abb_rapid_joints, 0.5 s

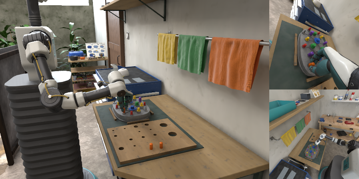R joints 11 40 90 -111 79 120, 432 -274 81, 4 -5 -100, 51 86 -2, 13, tips 16 33 124, 24 60 125, 6 61 125, -10 42 56, -22 41 51. Torso joints 448. Base. Camera 234 -1315 535, 24 92 -31, 97 -25 -2
MoveAbsJ [10.6,39.9,90.3,-111.2,79.2,119.7], vmax, fine, tool0;
g_MoveTo 12.8;
Set_thumb [15.7,33.0,124.4];
Set_index [24.3,60.3,125.1];
Set_middle [5.6,61.3,124.9];
Set_ring [-9.9,42.4,56.1];
Set_little [-22.2,41.0,50.9];
Set_torso [447.9];
Set_base [0.0,0.0,0.0];

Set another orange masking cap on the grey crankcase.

MoveAbsJ [9.8,41.5,92.5,-110.7,77.5,124.0], vmax, fine, tool0;
g_MoveTo 23.5;
Set_thumb [15.5,27.6,124.5];
Set_index [23.5,66.0,125.1];
Set_middle [6.1,66.0,125.0];
Set_ring [-9.9,41.1,63.1];
Set_little [-21.6,39.2,57.5];
